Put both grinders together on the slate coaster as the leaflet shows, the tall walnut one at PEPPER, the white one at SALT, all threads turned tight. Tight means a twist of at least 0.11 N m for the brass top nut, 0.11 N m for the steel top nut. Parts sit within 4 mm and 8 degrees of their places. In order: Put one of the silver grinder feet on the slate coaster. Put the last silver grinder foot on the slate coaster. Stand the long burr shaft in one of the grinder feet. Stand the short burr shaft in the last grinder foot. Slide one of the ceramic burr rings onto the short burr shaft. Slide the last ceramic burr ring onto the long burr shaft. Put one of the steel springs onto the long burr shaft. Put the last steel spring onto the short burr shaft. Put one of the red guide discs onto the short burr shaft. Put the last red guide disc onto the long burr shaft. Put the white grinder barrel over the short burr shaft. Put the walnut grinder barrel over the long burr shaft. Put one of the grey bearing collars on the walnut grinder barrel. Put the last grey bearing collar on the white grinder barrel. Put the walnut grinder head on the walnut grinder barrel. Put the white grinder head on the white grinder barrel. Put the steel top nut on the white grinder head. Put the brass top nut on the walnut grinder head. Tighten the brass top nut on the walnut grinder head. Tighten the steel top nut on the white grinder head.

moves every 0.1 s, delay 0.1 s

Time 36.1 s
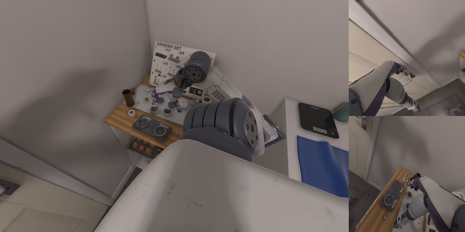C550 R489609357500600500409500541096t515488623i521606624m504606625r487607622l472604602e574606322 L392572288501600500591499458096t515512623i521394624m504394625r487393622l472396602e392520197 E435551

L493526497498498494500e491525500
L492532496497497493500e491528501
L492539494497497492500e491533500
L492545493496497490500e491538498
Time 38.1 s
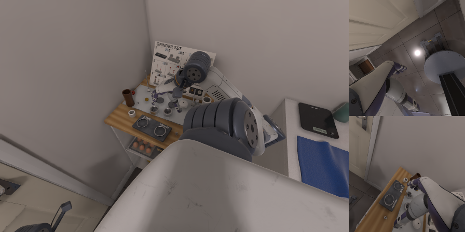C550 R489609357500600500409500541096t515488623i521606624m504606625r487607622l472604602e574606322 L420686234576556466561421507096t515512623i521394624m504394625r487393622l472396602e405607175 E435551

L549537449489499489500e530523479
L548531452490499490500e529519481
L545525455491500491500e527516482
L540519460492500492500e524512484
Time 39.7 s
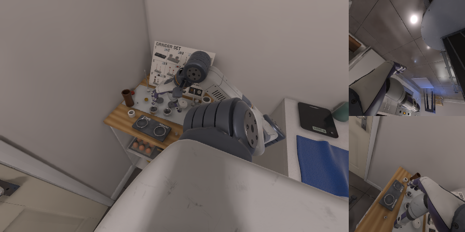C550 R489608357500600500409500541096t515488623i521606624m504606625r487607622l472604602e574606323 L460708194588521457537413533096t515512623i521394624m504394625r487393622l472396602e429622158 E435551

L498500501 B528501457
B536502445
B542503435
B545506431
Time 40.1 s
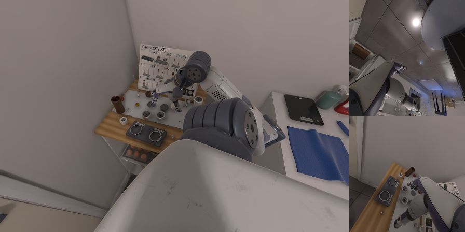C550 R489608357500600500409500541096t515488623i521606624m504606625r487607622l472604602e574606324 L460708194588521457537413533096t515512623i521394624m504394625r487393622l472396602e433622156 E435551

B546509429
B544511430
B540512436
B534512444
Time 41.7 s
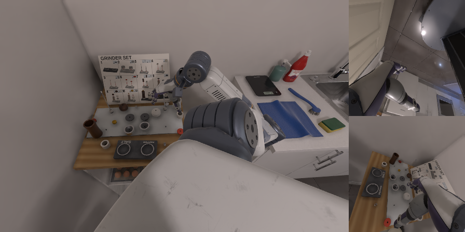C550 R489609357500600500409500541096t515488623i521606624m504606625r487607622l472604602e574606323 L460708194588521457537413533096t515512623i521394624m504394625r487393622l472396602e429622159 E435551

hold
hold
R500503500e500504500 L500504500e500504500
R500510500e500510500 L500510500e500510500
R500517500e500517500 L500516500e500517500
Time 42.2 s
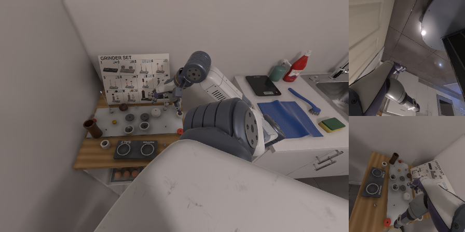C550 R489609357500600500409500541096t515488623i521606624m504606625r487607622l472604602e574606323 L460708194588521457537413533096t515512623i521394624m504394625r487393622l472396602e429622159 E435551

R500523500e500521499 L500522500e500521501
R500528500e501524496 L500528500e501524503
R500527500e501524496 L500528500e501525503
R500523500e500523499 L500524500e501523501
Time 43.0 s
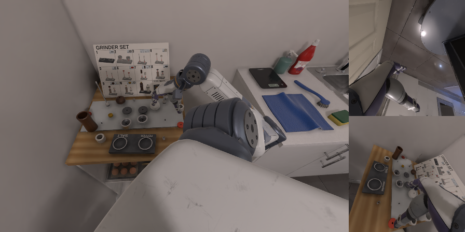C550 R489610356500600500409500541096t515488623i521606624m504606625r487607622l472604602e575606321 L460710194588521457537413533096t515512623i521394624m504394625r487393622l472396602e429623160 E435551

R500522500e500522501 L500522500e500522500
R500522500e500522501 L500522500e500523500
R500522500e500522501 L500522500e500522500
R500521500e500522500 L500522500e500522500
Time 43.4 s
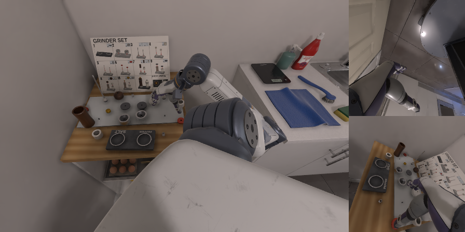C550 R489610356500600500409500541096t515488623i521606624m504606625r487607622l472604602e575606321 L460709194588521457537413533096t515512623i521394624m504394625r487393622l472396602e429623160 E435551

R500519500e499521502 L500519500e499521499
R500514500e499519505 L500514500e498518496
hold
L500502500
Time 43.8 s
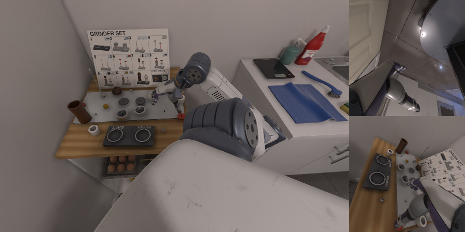C550 R489609356500600500409500541096t515488623i521606624m504606625r487607622l472604602e575606322 L460708194588521457537413533096t515512623i521394624m504394625r487393622l472396602e429622159 E435551

R500500500
hold
hold
R500501500
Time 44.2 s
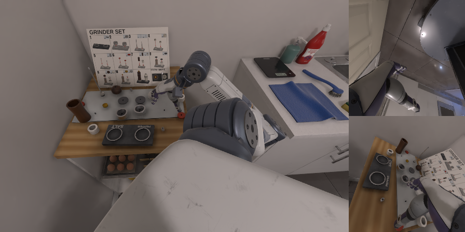C550 R489608357500600500409500541096t515488623i521606624m504606625r487607622l472604602e574606323 L460708194588521457537413533096t515512623i521394624m504394625r487393622l472396602e429622159 E435551

E507499
E529496
E560492
E586489
E595488
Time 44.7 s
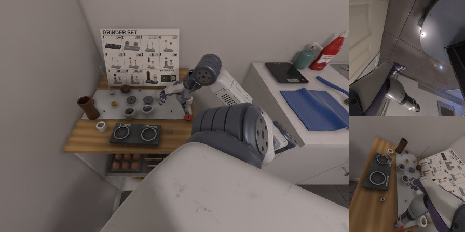C550 R501609357500600500414500551096t515488623i521606624m504606625r487607622l472604602e583606314 L456708198583521448540413529096t515512623i521394624m504394625r487393622l472396602e421622166 E441550

E581490
E551493
hold
hold
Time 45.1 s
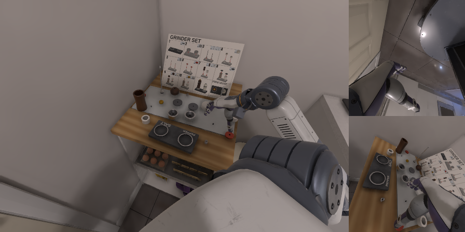C547 R543609347500600500437500578096t515488623i521606624m504606625r487607622l472604602e605607279 L445709214559521422548413513096t515512623i521394624m504394625r487393622l472396602e402623197 E461547

hold
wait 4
Rr500498500
Ri501500500m501500500r500475500l501490505
Ri502500500m502500500r501445484l504460505
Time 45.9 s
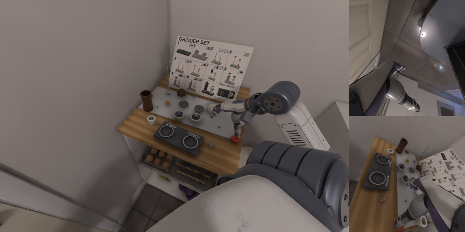C547 R547610346500600500439500579096t515488623i521606624m504606625r487606622l472604602e606607275 L445709216557521421548413512096t515512623i521394624m504394625r487393622l472396602e401623199 E463547

Ri502500500r502441459l507438483
Rr502462446l506448457
Rr501487462l503476456
Rr501499484l500498475
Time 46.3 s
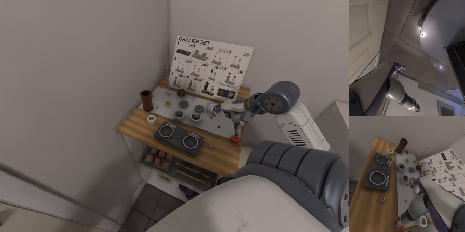C547 R547610346500600500439500579096t515488623i523605624m506606625r489545594l477550598e606607275 L445709216557521421548413512096t515512623i521394624m504394625r487393622l472396602e401623199 E463547

Rr501500496l500501491
R498501503t500506501i501491501m500493500l501500496
R489506514t500512501i501485501m500488500r500500499
R479511527t500513501i500486501m500488500l500500499
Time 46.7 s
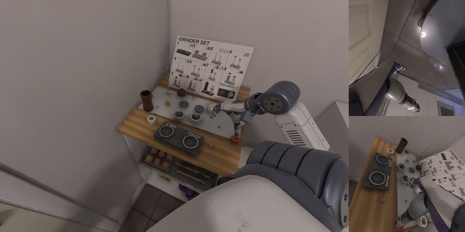C547 R547610346500600500439500579096t515489623i523603625m506605625r490540567l479539561e606607276 L445709216557521421548413512096t515512623i521394624m504394625r487393622l472396602e401623199 E463547

R471516537t500508500i500496500m500490500
R467519542t500505500i500498500m500495500
R466520544t500504500m500499500
R467519543t500513501i500493500m500495500r500500498l501501498
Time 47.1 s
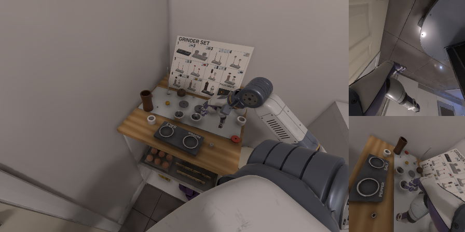C547 R536616359500600499439501579074t515502624i524591626m506591625r490540566l478539560e606604291 L445709216557521421548413512096t515512623i521394624m504394625r487393622l472396602e401623199 E463547

R472516536t500505500i500499500m500497500r500500499l500500499
R478512528t500498500m501499500r500500501
R488506515r500500501l500500501
hold
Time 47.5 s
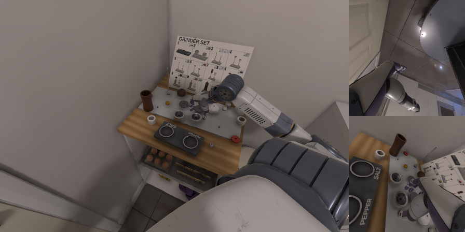C547 R525622374501600499439501579064t515509625i524588626m506588625r490540565l478539559e603599308 L445709216557521420548413512096t515512623i521394624m504394625r487393622l472396602e401623199 E463547

hold
hold
hold
hold
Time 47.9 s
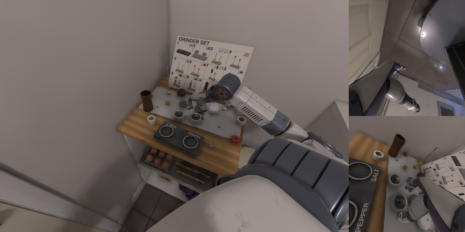C547 R524623375500600500439500579070t515504625i524589626m507589625r490540566l479539560e602599309 L445709216557521421548413512096t515512623i521394624m504394625r487393622l472396602e401623199 E463547

hold
R501510501
R501519501
R501523501
R500520501
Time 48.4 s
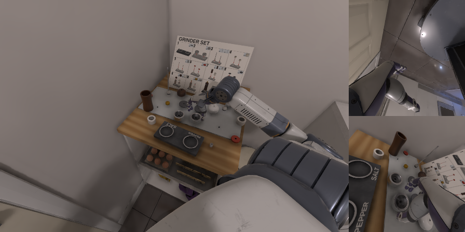C547 R524626376500600500439500579070t515504625i524589626m507589625r490540566l479539560e602600308 L445709216557521421548413512096t515512623i521394624m504394625r487393622l472396602e401623200 E463547

R500513500
hold
hold
hold
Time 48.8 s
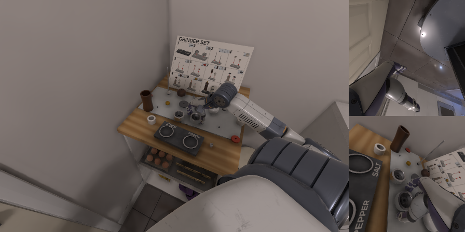C547 R524632376500600500439500579070t515504625i524589626m507589625r490540566l479539560e601602306 L445709216557521421548413512096t515512623i521394624m504394625r487393622l472396602e401623199 E463547

Rt500504500i500496500m500495500
hold
Rt500504500i500496500m500495500
Rt500504500i500496500m500495500
Rt500504500i500495500m500495500
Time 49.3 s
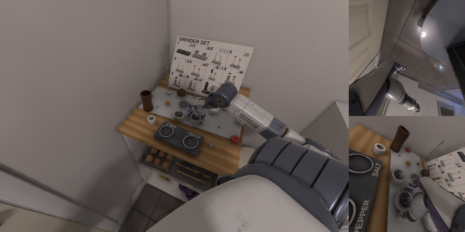C547 R524632376500600500439500579061t515508625i524585626m507584625r490540566l479539560e601602306 L445709216557521421548413512096t515512623i521394624m504394625r487393622l472396602e401623199 E463547

Rt500504500m500495500
Rt500504500i500495500m500495500
Rt500504500i500495500m500495500
Rt500499500i500495500m500499500
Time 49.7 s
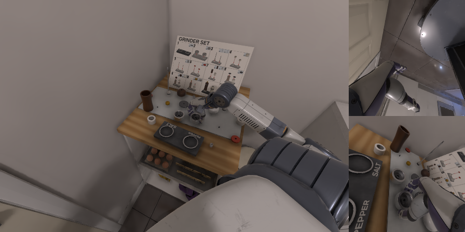C547 R524632376500600500439500579053t515512625i524580626m507579625r490540566l479539560e601602306 L445709216557521421548413512096t515512623i521394624m504394625r487393622l472396602e401623199 E463547

Rt500501500i500499500m500499500
Rt500508499i499498499m500496499r500500499l500500499
Rt501516498i499495499m499493498r500500497l500500497
Rt501519498i499492499m499492498l501500497
Rm500491498r500500497
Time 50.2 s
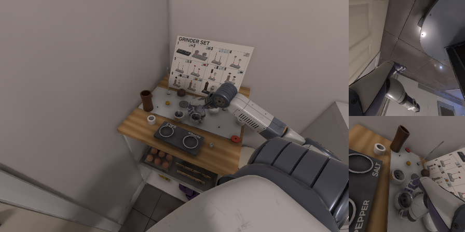C547 R524632376500600500439500579049t515513624i523578625m506577625r490540564l478539558e601602306 L445709216557521421548413512096t515512623i521394624m504394625r487393622l472396602e401623199 E463547

Rt501518498i499490499m500490498r500500497l501501498
Rl501500498
Rr500500497l500500498
Rt500518497r500500497l500500498
hold
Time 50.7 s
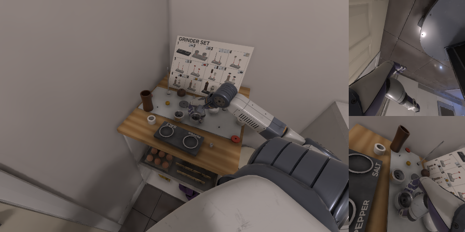C547 R524632376500600500439500579049t515513625i523577625m506577625r490540561l479540555e601602306 L445709216557521421548413512096t515512623i521394624m504394625r487393622l472396602e401623199 E463547

R500498499r500501498l500501498
R499486495500498500500
R497474489500495500500
R493474474500489500500r499501499l500501499
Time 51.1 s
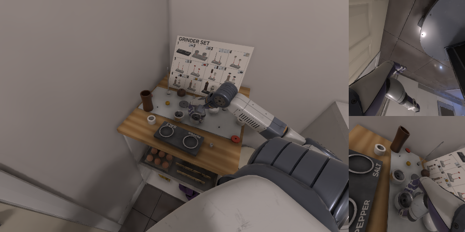C547 R524630375500600500439500579049t515513624i523577625m506577625r490541558l479541552e602602306 L445709216557521421548413512096t515512623i521394624m504394625r487393622l472396602e401623199 E463547

R489484460500483500500
R487492452500480500500
R487496451500479500500r500501499l500500499
R487499451499479500500
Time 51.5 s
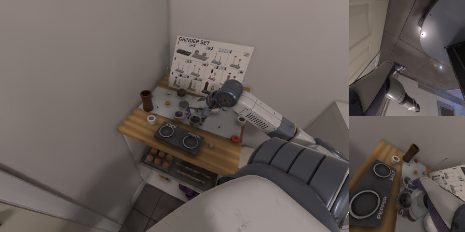C547 R520622361500600501424500565049t515513624i523577625m506577625r490541557l478542552e605600303 L445709216557521421548413512096t515512623i521394624m504394625r487393622l472396602e401623199 E463547

R487501453499480500500
R490506464499485500500
R494510476499490500500
R497508489499495500500
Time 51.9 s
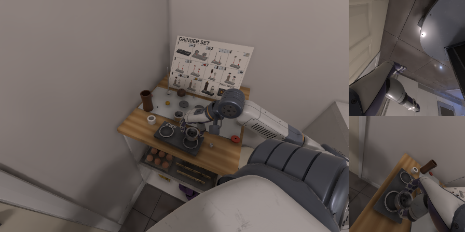C547 R515623343500600501410500543049t515513624i523577625m506577625r490542556l478541551e607599298 L445709216557521421548413512096t515512623i521394624m504394625r487393622l472396602e401623199 E463547

R499503496
hold
R500500500
hold
hold
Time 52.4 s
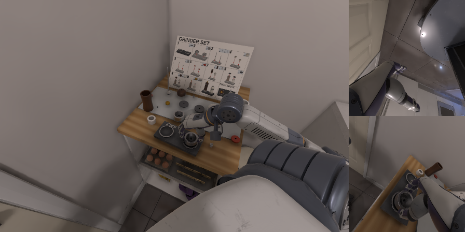C547 R515625340500600500408500539049t515513624i523577625m506577625r490542556l478541551e607600297 L445709216557521421548413512096t515512623i521394624m504394625r487393622l472396602e401623199 E463547

hold
R500501500
R500503500
R499505500
R499505500
R500505500
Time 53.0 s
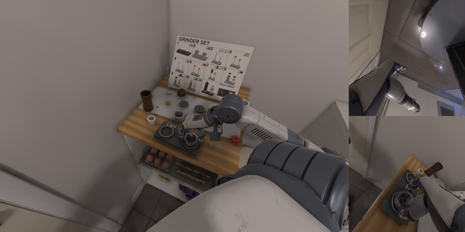C547 R514626340500600500408500539049t515513624i523577625m506577625r490542556l478541551e607600296 L445709216557521421548413512096t515512623i521394624m504394625r487393622l472396602e401623199 E463547

R501505500
R500505500
R500504500
R500503500
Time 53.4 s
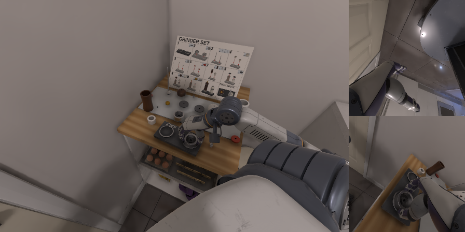C547 R514628340500600500408501539049t515513624i523577625m506577625r490542556l478541551e607601295 L445709216557521421548413512096t515512623i521394624m504394625r487393622l472396602e401623199 E463547

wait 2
R500502500t500509499i500495499m500495499
Rt500499500i500499500m500499500
Rt500498500i500502500m500502500
Rt500497500i500505500m500505500
Rt500492500i500512500m500513500r500499502l500499501
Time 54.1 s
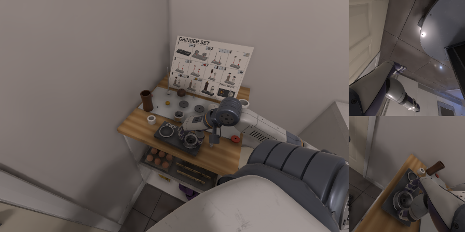C547 R514629340500600500408500539051t515510624i524577625m506576625r490542556l478541551e607601295 L445709216557521421548413512096t515512623i521394624m504394625r487393622l472396602e401623200 E463547

Rt500491500i500511500m500516500r500497503l501497503
Rt500495500m500514500r500499506l501498505
Rt501500500i500502500m500503500
R500495500m500498500r500499503l500500502
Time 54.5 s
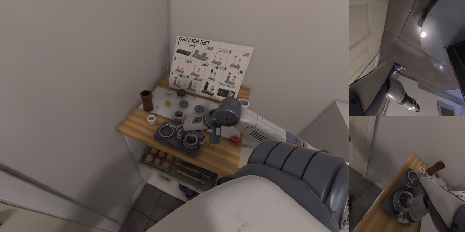C547 R514629340500600500408500539073t515503624i524589625m506592625r490540560l479539554e607601295 L445709216557521421548413512096t515512623i521394624m504394625r487393622l472396602e401623199 E463547

R500486500t500501500r500500502l500501503
R500481500r500500502
R500481500r500500502
R500486500r500500502l500500501
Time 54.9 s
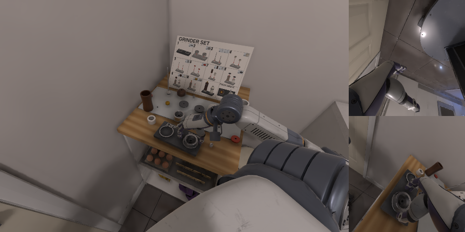C547 R514625340500600500408500539071t515504624i524589626m506590625r490540564l478540558e607600297 L445709216557521421548413512096t515512623i521394624m504394625r487393622l472396602e401623199 E463547

R500493500r500500502
Rl500499501
hold
hold
R496500513
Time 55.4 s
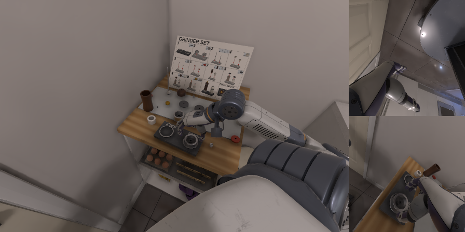C547 R514621340500600500408500539071t515504624i524589626m506590625r490540566l478539559e607599299 L445709216557521421548413512096t515512623i521394624m504394625r487393622l472396602e401623199 E463547

R492500526l501500500
R489500539
R487500544
R487500547
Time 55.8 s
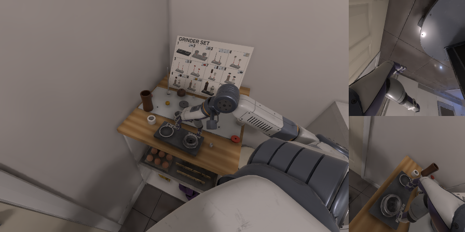C547 R512621349501600499408501539071t515504624i524589626m506590625r490540566l479539559e605596307 L445709216557521421548413512096t515512623i521394624m504394625r487393622l472396602e401623199 E463547

R487501547
R487502547501500501500e480498529
R487503545e475506525
R489504536
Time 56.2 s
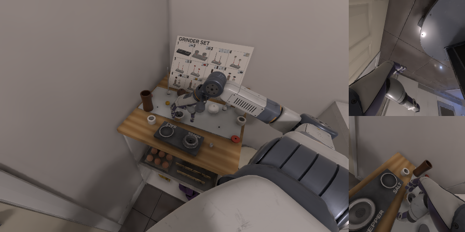C547 R506621368501600500408501538071t515504624i524589626m506590625r490540566l479539559e599591322 L445709216557521421548413512096t515512623i521394624m504394625r487393622l472396602e401623199 E463547

R492503526
R495502514
hold
hold
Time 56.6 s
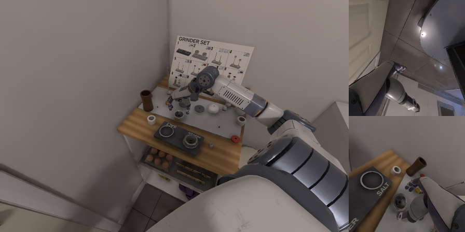C547 R503623380500600500408500538071t515504624i524589626m506590625r490540566l479539559e591593327 L445709216557521421548413512096t515512623i521394624m504394625r487393622l472396602e401623199 E463547

hold
hold
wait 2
R500509501
R501518501
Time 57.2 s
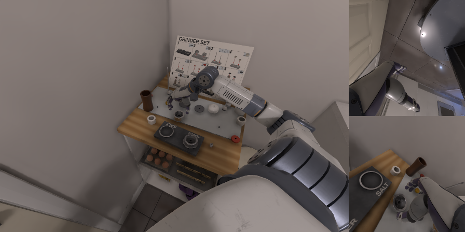C547 R503623380500600500408500539071t515504624i524589626m506590625r490540566l479539559e591594327 L445709216557521421548413512096t515512623i521394624m504394625r487393622l472396602e401623199 E463547

R501523500
R501521500
R500513500
hold
